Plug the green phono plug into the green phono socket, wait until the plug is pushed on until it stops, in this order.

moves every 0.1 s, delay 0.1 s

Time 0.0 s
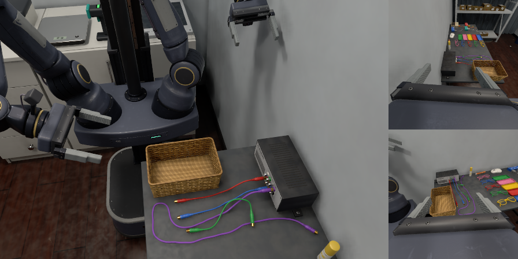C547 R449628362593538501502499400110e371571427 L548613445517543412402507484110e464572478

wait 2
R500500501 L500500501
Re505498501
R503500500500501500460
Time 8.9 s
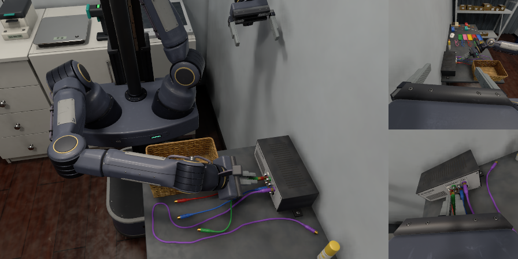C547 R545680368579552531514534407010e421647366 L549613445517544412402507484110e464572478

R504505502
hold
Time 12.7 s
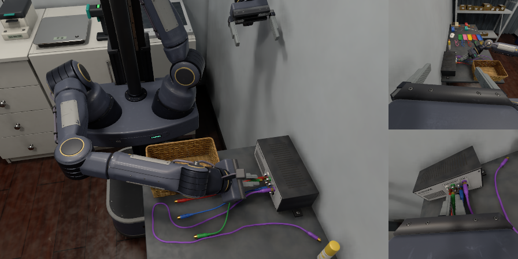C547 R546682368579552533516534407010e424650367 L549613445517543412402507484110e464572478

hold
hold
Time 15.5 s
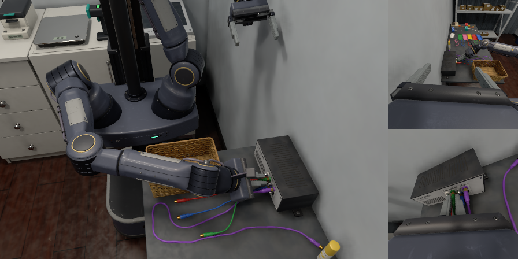C547 R552682369578553533515535408010e430650369 L549613445518544412402507484110e464572478

R498500501e496496499
Re499498500
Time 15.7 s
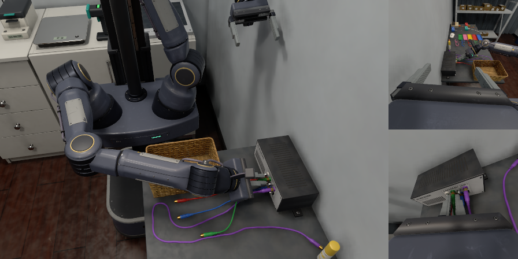C547 R552682369579552533515535408010e430650369 L549613445517544412402507484110e464572478

R497499501
hold
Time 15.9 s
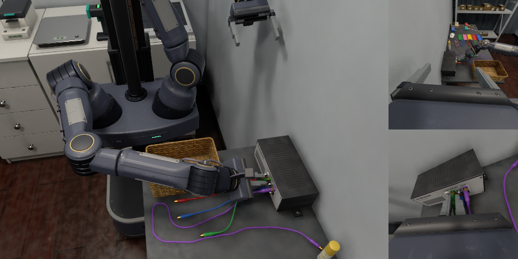C547 R552682369579552533515535408010e430649369 L549613445517543412402507484110e464572478

hold
R499499501500500500500
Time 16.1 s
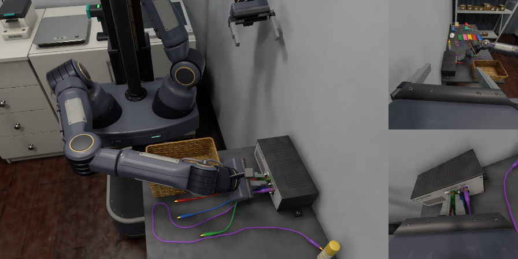C547 R552682369579552532515535407010e429649369 L549613445517543412402507484110e464571478

hold
hold
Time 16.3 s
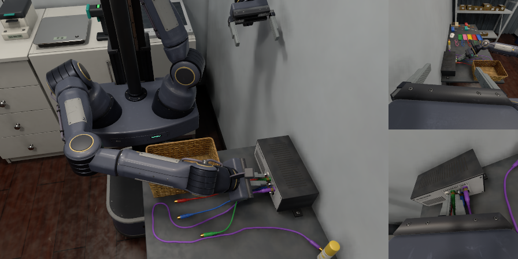C547 R552682369579552532515535407010e429649369 L549613445517543412402507484110e464571478

R498499500
hold
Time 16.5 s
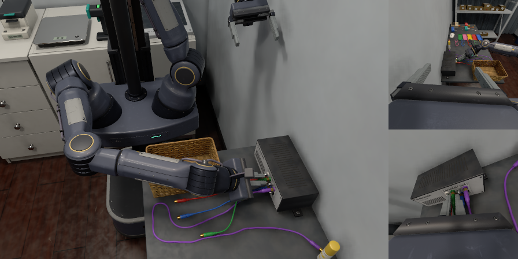C547 R552682369579552532515535407010e429649369 L549613445517543412402507484110e464571478

R499499501
hold
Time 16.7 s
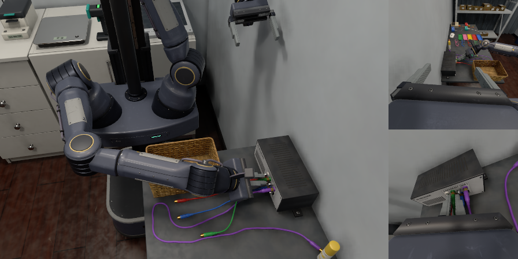C547 R552682369579552532515535408010e429649369 L549613445517543412402507484110e464571478

hold
hold
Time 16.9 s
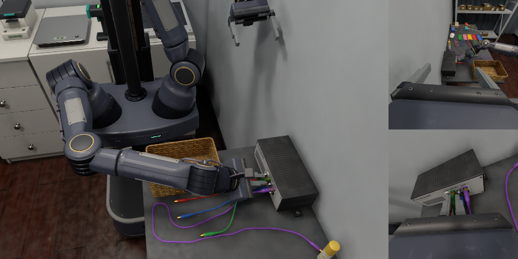C547 R552682369579552532515535407010e429649369 L549613445517543412402507484110e464571478

R499499501500500500514
R499499501500500500508
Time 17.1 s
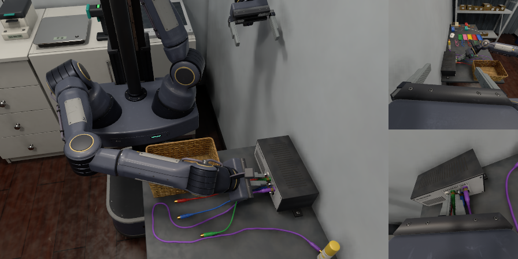C547 R552682369579552532515535407010e429649369 L549613445517543412402507484110e464571478

hold
hold
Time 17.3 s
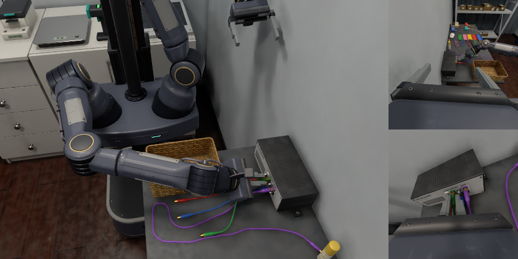C547 R552682369579552532515535407018e429649369 L549613445517543412402507484110e464571478

R498497499
R494490496499499500500
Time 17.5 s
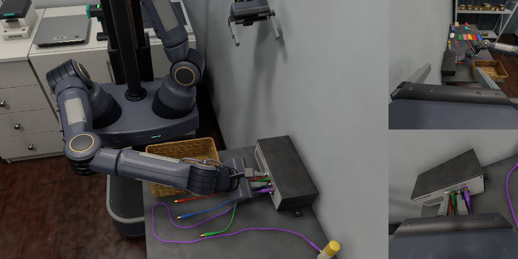C547 R552682369579552532515535408018e429649369 L549613445517543412402507484110e464571478

R490481493499499500532
R486471492
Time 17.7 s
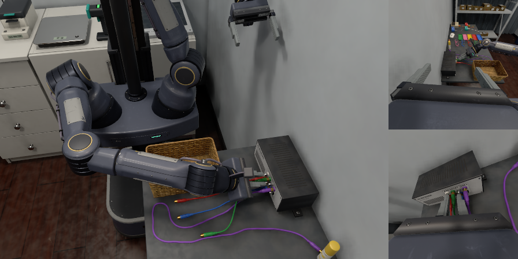C547 R550679368579552532515534407018e429648368 L549613445517543412402507484110e464571478

R484465492
R482463494
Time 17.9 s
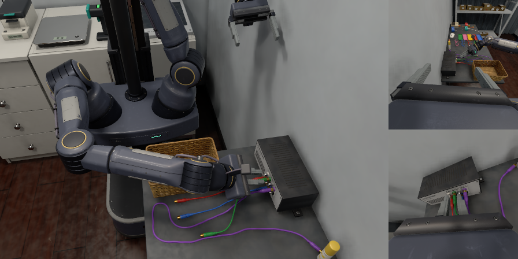C547 R547673366579552532515534407020e426645368 L549613445517543412402507484110e464571478

R483465496
R487473498
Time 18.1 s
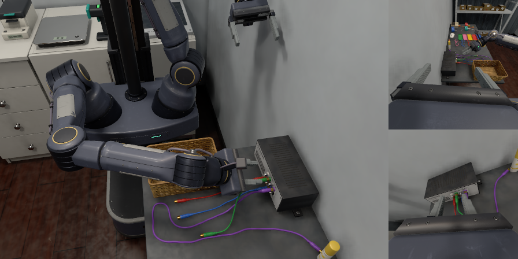C547 R544665365579552532515534407049e423641367 L549613445517543412402507484110e464571478

R491482499
R495492500
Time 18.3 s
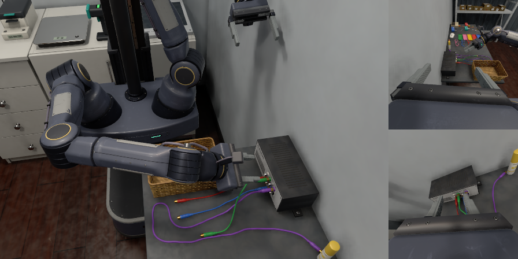C547 R541660364579552532516534407050e420637366 L549613445517543412402507484110e464571478

hold
hold
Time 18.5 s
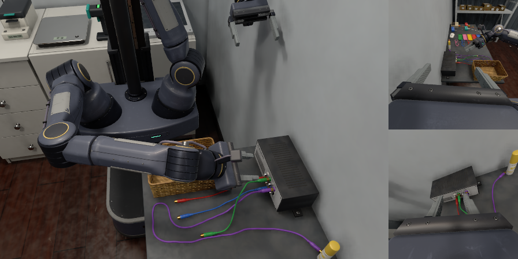C547 R540659364579552533515534407050e420636366 L549613445517544412402507484110e464571478

hold
hold
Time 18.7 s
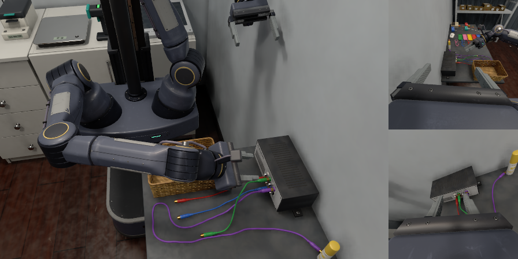C547 R541659364579552533516534407050e419636366 L549613445517543412402507484110e464571478

hold
hold
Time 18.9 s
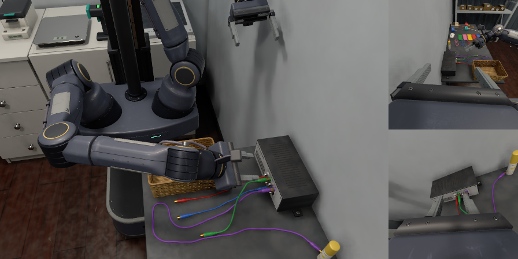C547 R541659364579552533516534407050e420636366 L549613445517543412402507484110e464571478

hold
hold
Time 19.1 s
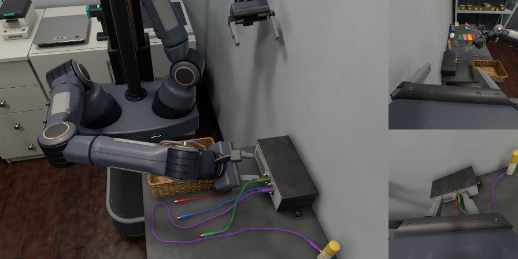C547 R541659364579552533516534407050e420636366 L549613445517543412402507484110e464571478

hold
hold
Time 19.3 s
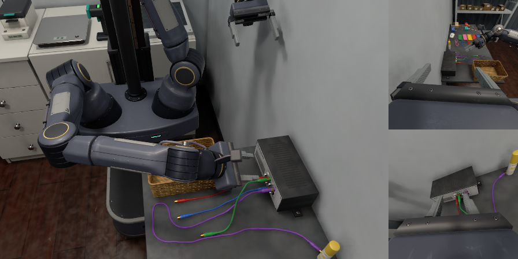C547 R541659364579552533516534407050e420636366 L549613445517543412402507484110e464571478

hold
hold
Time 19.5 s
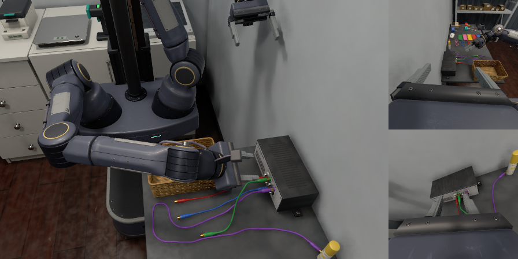C547 R541659364579552533516534407050e420636366 L549613445517543412402507484110e464571478

hold
hold
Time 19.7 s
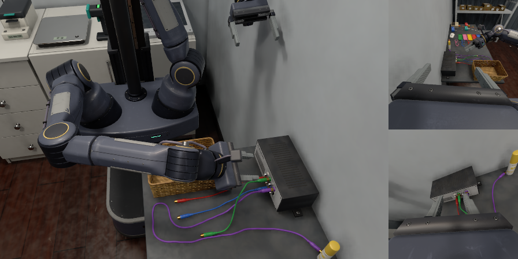C547 R541659364579552533516534407050e420636366 L549613445517543412402507484110e464571478

hold
hold
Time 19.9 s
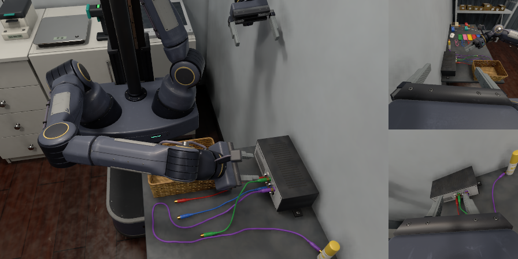C547 R541659364579552533516534407050e420636366 L549613445517543412402507484110e464571478

done
